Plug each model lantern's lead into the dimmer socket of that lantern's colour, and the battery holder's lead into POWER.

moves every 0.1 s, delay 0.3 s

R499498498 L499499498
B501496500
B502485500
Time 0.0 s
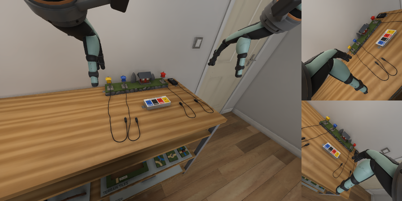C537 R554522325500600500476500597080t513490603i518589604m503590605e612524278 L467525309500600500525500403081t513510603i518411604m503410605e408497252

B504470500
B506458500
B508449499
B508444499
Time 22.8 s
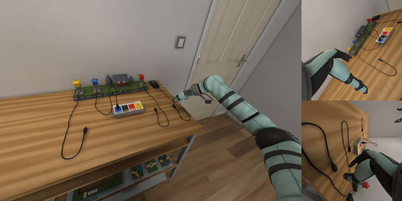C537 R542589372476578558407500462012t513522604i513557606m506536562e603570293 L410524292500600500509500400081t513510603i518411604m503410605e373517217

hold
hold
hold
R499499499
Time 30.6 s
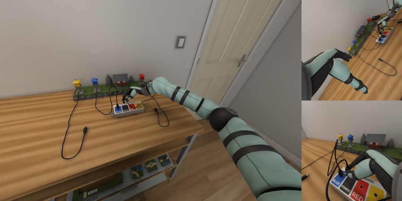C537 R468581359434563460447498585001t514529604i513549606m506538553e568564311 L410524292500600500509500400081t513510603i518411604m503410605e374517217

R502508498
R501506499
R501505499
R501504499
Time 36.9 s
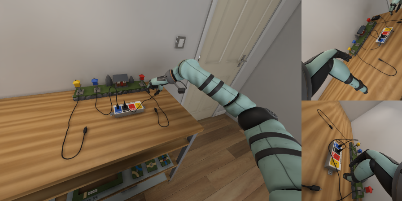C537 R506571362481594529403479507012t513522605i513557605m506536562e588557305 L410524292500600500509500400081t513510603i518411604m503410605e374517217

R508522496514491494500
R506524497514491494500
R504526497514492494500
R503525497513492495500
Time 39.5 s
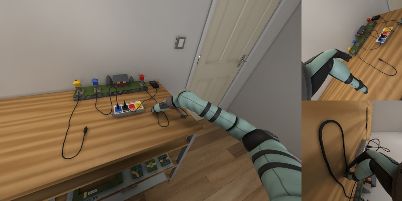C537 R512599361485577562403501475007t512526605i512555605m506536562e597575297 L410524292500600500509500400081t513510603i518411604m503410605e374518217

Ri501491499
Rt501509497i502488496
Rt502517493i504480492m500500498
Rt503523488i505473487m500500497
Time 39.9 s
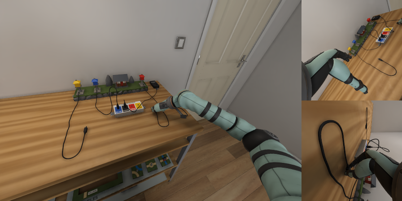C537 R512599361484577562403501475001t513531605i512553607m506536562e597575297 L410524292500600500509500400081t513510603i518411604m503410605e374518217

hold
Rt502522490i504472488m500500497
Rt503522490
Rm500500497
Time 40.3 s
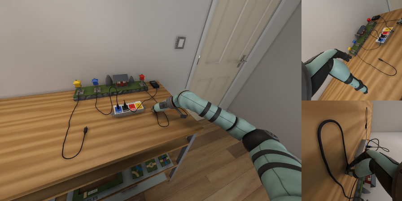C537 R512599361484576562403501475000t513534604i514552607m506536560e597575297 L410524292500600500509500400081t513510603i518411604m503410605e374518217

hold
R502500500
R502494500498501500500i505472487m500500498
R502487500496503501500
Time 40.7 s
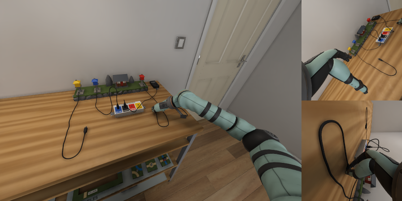C537 R512599361484577562403501475000t512534604i513552607m506536557e597575297 L410524292500600500509500400081t513510603i518411604m503410605e374518217

R500479499492505503500t503519492i504476489m500500498
R499475497488508505500t502513495i502483493m500501498
R497475495485509506500t502511496i502485495
R497477493485509506500t502512496i502486495
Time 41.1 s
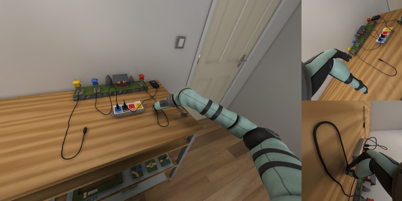C537 R512596360485579559402498478000t512533604i514551607m506537555e597573297 L410524292500600500509500400081t513510603i518411604m503410605e373517217

R496481491485509506500
R494485488485509506500
R494490486485509506500
R493493485486509506500t502515495i502485495
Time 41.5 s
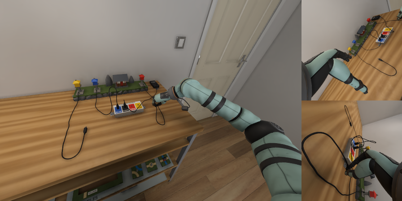C537 R511586358485589543401486493000t513531605i513551606m506538553e596566299 L410524292500600500509500400081t513510603i518411604m503410605e374517217

R493496484486509506500t502517494i503483494
R493499484485509506500t503519493i504481493e501496500
R493500485485509506500t503521491i504478491
R493500486485509506500t503522490i501476489
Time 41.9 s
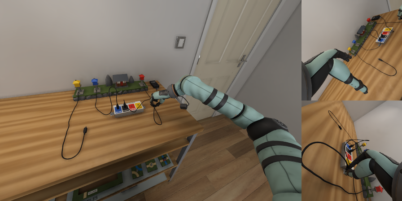C537 R507583351480595522404477513000t513532605i513551606m506538553e597563299 L410524292500600500509500400081t513510603i518411604m503410605e374517217

R493500485485509507500t506524489i498474487
R493501485485509507500t509524489i502474487
R491501487486509506500t510524489i503475488
R490500491486509506500t510522491i503477490
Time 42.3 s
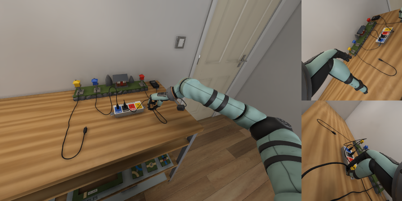C537 R504583345474596505409473530000t509533604i515550606m506537553e598562299 L410524292500600500509500400081t513510603i518411604m503410605e374517217

R488498500485509506500t509516495i502483494
R487498507485509506500t505512496i502487496
R487497511485509506500t501513495
R487497512486509506500
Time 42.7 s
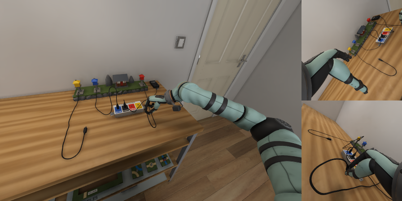C537 R499584340464593489417473549000t514532605i513550606m506537553e598562299 L410524292500600500509500400081t513510603i518411604m503410605e373517217

R487497513486510506500t498512495i502486495
R488496513486510506500
R487496513486509506500t499513495i503485494
R486497513486509506500t499513496i502487496
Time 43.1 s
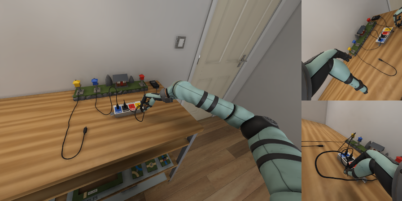C537 R493583345453584474427480565000t517532605i513551607m506537553e593564302 L410524292500600500509500400081t513510603i518411604m503410605e374517217

R485498514485510506500t499514495i502486495
R485497516486509506500t499513496i502487496
R483497519490507504500t499514495i502485495
R482498520495505502500t500516494i503483494
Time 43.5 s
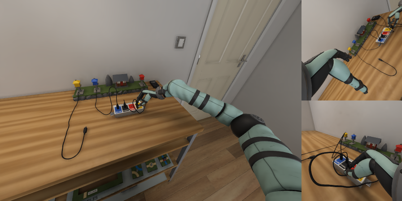C537 R486582351441572463439490578000t516532605i513551606m506537553e586565305 L410524292500600500509500400081t513510603i518411604m503410605e374517217

R486499517498502501500t500518493i503480492
R492500512t501520492i504478491
R497499506t501518493i504480492
R500499501t499512496i502486495
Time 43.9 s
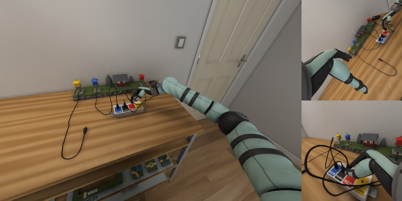C537 R478581360434563459446498584000t515532605i513551606m506537553e574566309 L410524292500600500509500400081t513510603i518411604m503410605e374517217

hold
hold
hold
hold
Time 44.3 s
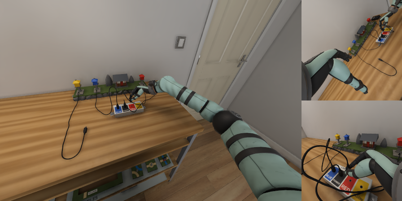C537 R477582362434563459446498584000t514532605i513551606m506537553e572566310 L410524292500600500509500400081t513510603i518411604m503410605e374517217

R502502498502501500500
R503506498503501500500
R503508498503500500500
R503508498503500500500
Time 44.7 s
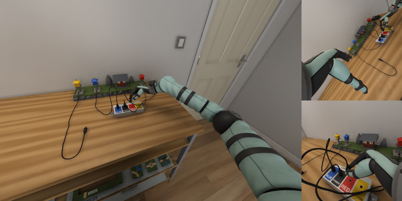C537 R477582362434564460446498584000t513531605i513550606m506537553e572566310 L410524292500600500509500400081t513510603i518411604m503410605e374517217

R502506498
R501505498
R500504499
R500504499
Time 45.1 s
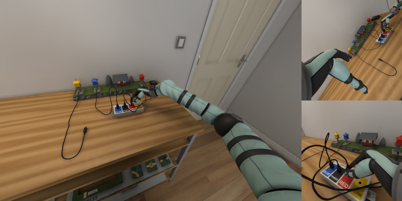C537 R478586362434566463447494585000t513531605i513550606m506537553e574568309 L410524292500600500509500400081t513510603i518411604m503410605e374517217

R501505499t501515495
R501505499t501517493i503484494
Rt500519492i503481493
R500504499t500521491i504479491
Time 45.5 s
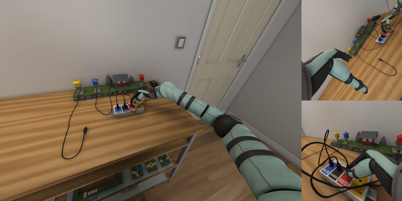C537 R478588362434565463447494585000t514531605i513550606m506537553e574570309 L410524292500600500509500400081t513510603i518411604m503410605e374517217

Rt500522491i505476490
Rt500524489i505474488
hold
hold
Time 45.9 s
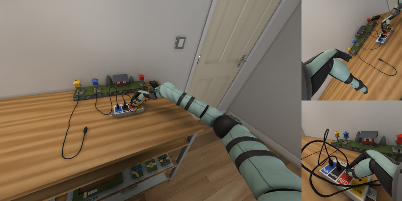C537 R478589363434565463447494585000t515533605i513551606m506537553e573571309 L410524292500600500509500400081t513510603i518411604m503410605e374518217

Rt499523489
Rt501531483i507466481
R501503498t502536478i508462476
Ri508462475
R502505498
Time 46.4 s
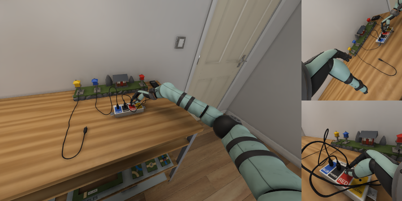C537 R478589363434565463447494585000t515533605i513551606m506537553e573571309 L410524292500600500509500400081t513510603i518411604m503410605e374518217

R502506497
R502508497
R501509497
R501510497t503535478
hold
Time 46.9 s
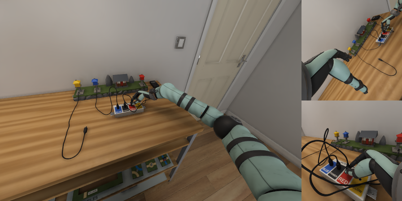C537 R478589362433565464447493585000t515534604i513551606m506537553e574571309 L410524292500600500509500400081t513510603i518411604m503410605e374518217

R502507497
hold
hold
R501503498
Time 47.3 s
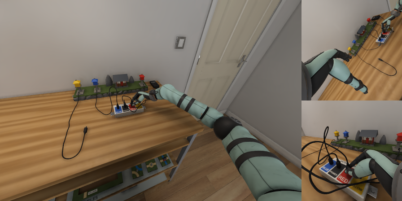C537 R479590362433565464447493585000t516534604i514552606m506537553e574572308 L410524292500600500509500400081t513510603i518411604m503410605e374518217

R501499499
R501498499
R501497499
R502497498
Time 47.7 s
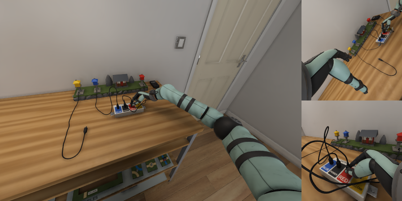C537 R479590362433565464447493585000t516535604i514552606m506537553e574572308 L410524292500600500509500400081t513510603i518411604m503410605e374517217

hold
hold
hold
R502498499t502519491i504478491
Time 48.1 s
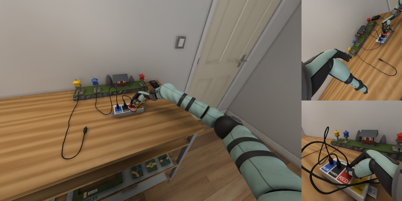C537 R479590361434566463447494585000t515535604i513552606m506537553e575571308 L410524292500600500509500400081t513510603i518411604m503410605e374517217

R502499499t500499500i500499500
Ri500501500
Rt500499500i500501500
Rt500498500i500501500
Rt500497500i500501500
R505495501t499490500i500506499m500500503
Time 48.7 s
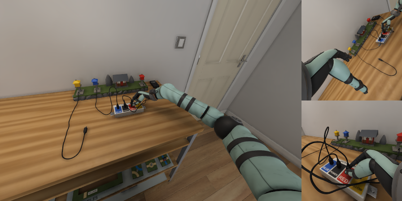C537 R479590362434566463447494585001t515533604i512555607m506537553e574571308 L410524292500600500509500400081t513510603i518411604m503410605e374517217

R511489504501499500500i501504498m500499504
R517481508503498499500i500501499m500499506
R521473510506496498500t499497500i500498499m500499506
R517465508510493496500i500498500
R510460504514491494500
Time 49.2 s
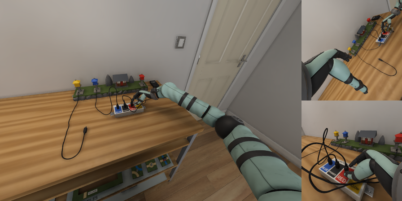C537 R481588363434566463446493584010t514525604i513559606m506537555e575570308 L410524292500600500509500400081t513510603i518411604m503410605e374517217

R501460498515491494500i500499500m499500502e492475506
R492464492515490494500m499501501e491477504
R483474484515490494500
R476485479515490494500
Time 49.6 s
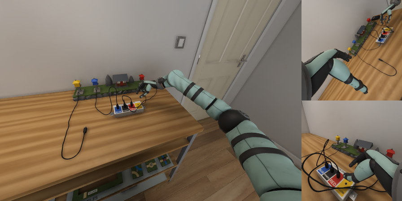C537 R488574366442575468438485577012t513522604i513557605m506536561e576563309 L410524292500600500509500400081t513510603i518411604m503410605e373517216

R473493477515490494500
R473498476515491495500
R473500476515490495500
R474501477515490494500
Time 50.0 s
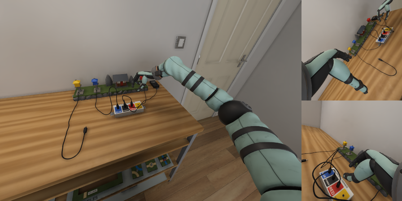C537 R482564361454586478426476562012t513522604i513557605m505537562e572555311 L410524292500600500509500400081t513510603i518411604m503410605e374517217

R474501477514490494500
R474502476515490494500
R474502477515491494500
R475501477515491495500
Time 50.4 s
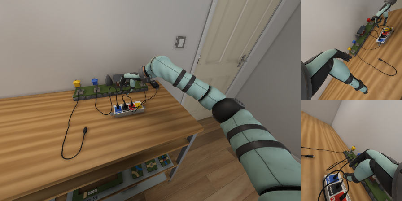C537 R470564352464593493415471544012t513522604i513557605m505537562e566554312 L410524292500600500509500400081t513510603i518411604m503410605e374517217

R475501477515490495500
R475502477514490494500
R475502477515490494500
R474503476515490494500
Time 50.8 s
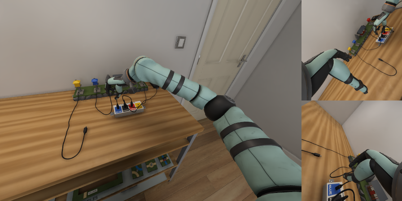C537 R458566343473596510407471524012t513522604i513557605m505537562e559552313 L410524292500600500509500400081t513510603i518411604m503410605e374517217

R474505476515491495500
R475508476515491495500
R476513477515490494500
R478519479515490494500
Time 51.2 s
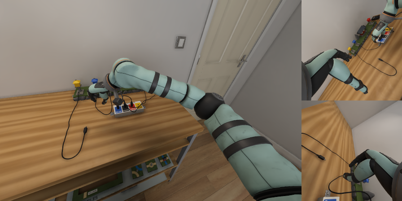C537 R446567334479594528403477504012t513522604i513557605m505537562e548550313 L410524292500600500509500400081t513510603i518411604m503410605e374517217

R481526482515490494500
R485532485514490495500
R491535489513491495500
R497535493511493496500
